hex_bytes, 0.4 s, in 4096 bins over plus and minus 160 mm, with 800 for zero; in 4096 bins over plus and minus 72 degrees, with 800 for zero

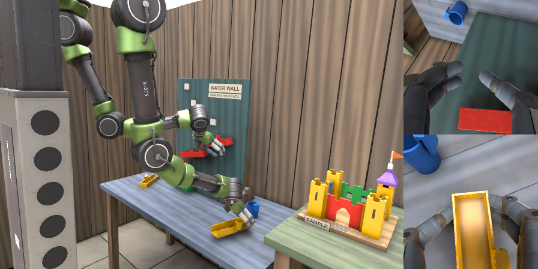R 202 543 989, 51 82 28, 49 -1 -87, 38, tips 0 -27 144, 12 28 147, -12 28 147. L 85 299 1120, 61 74 29, -64 25 72, 22, tips 0 20 146, 12 -19 146, -12 -19 147. Base. Camera 588, 1 18 98, 100 -4 0

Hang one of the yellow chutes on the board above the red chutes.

6956386F497B7F65AFD01800800800800800800800800800800800800800800800D26800800800800800800800800800800800800
